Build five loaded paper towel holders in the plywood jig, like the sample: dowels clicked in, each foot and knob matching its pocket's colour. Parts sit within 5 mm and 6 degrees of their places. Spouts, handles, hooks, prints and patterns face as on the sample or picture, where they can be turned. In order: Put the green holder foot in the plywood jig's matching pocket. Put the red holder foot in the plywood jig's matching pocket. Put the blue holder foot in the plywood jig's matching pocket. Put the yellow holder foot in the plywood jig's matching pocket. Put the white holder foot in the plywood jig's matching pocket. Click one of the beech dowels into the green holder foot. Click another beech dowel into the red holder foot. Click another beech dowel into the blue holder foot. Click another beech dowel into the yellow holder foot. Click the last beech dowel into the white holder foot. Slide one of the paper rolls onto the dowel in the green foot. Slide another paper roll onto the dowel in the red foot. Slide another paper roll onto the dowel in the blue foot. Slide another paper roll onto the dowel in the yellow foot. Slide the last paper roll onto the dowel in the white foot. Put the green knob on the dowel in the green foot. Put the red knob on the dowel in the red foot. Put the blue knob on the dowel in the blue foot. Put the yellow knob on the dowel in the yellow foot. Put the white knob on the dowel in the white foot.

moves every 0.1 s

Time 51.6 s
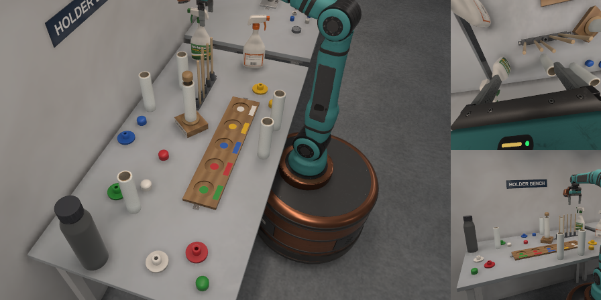C548 R487710620500600500474500403110

R501499499
B498503500
B491511500
B483521501
B474531501
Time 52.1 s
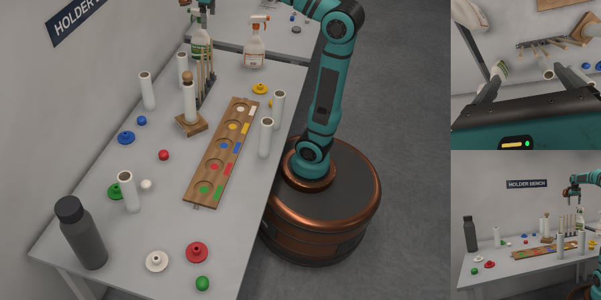C548 R490710613500600500474500403110

B468540501
B463546501
B460549501
B459549501
B461548502
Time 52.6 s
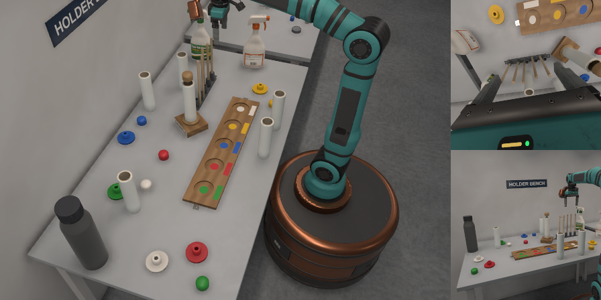C548 R503709583500600500475500403110

B465543502
B471536501
B478527500
B486517500
B494507501
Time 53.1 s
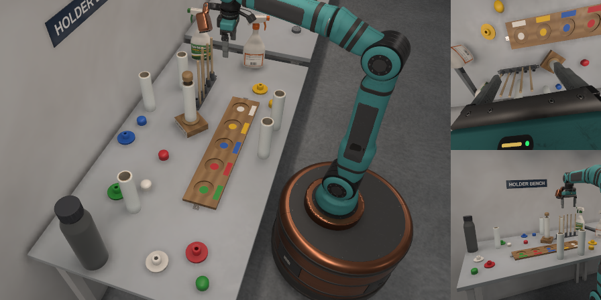C548 R511709565500600500475500403110

hold
R501499501
hold
hold
hold
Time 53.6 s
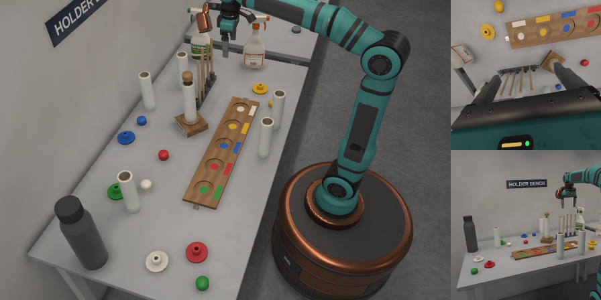C548 R511710565500600500475500403110

hold
R495496492500502500460
R489495483500505500460
R478500469500508500460
R470508458500510500475
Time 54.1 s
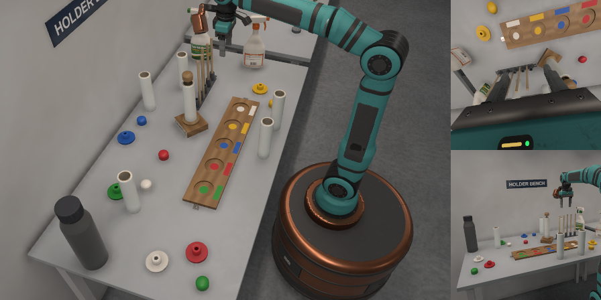C548 R506709559500600500469500405070

R464515450500512500500
R462519448500512500500
R462521447500512501500
R462522447500512501500
R462523448500512501500
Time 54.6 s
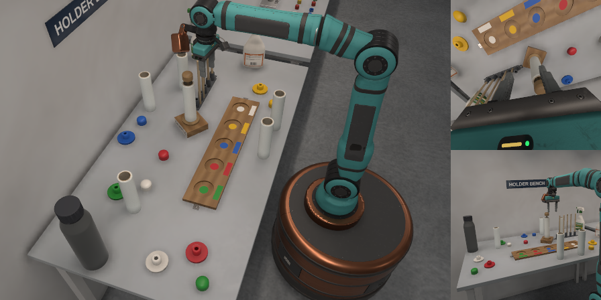C548 R488718536500600501452501412053

R462524448499513500500
R462524449499513500500
R462523448499512501500
R462523449500512501500
R462523449500512501500
